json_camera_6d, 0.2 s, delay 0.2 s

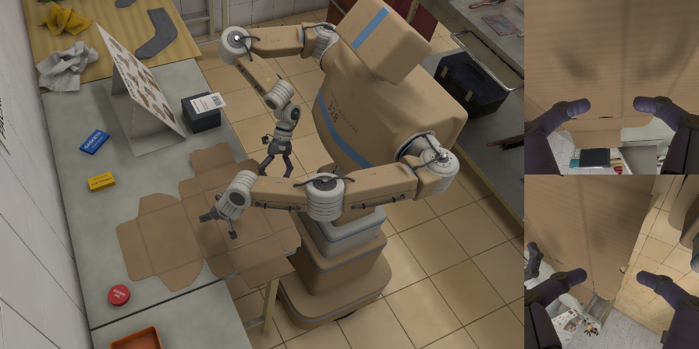R 37 26 1417, -18 95 26, 76 -3 64, 58, tips 0 -37 136, 0 37 137. L -131 124 1344, -22 20 95, -92 28 -27, 47, tips 0 32 130, 0 -32 131. Base. Camera 1189, 5 -60 -80
{"right": {"position": [0.037, 0.026, 1.417], "rotation": [-0.620, -0.311, 0.721, 0.764, -0.028, 0.645], "gripper": 0.058, "thumb": [0.000, -0.037, 0.136], "index": [0.000, 0.037, 0.137]}, "left": {"position": [-0.131, 0.124, 1.344], "rotation": [0.323, 0.938, -0.124, -0.920, 0.280, -0.274], "gripper": 0.047, "thumb": [0.000, 0.032, 0.130], "index": [0.000, -0.032, 0.131]}, "base": [0.000, 0.000, 0.000]}

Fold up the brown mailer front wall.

{"right": {"position": [0.040, 0.027, 1.420], "rotation": [-0.642, -0.303, 0.704, 0.746, -0.039, 0.664], "gripper": 0.057, "thumb": [0.000, -0.036, 0.136], "index": [0.000, 0.037, 0.137]}, "left": {"position": [-0.135, 0.122, 1.347], "rotation": [0.349, 0.931, -0.111, -0.909, 0.307, -0.281], "gripper": 0.048, "thumb": [0.000, 0.032, 0.130], "index": [0.000, -0.032, 0.131]}, "base": [0.000, 0.000, 0.000]}
